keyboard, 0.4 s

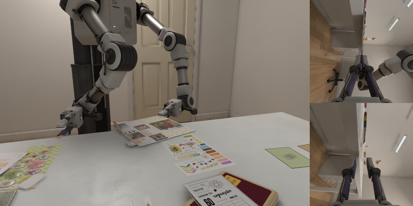R -316 282 697, -4 7 -100, 5 -100 -7, 26. L 29 290 873, -55 4 -83, -2 -100 -3, 1. Camera 291, 0 26 97, 100 0 0

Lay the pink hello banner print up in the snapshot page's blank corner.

R> a1 f5 s1 k1 e2 l3 L> x1
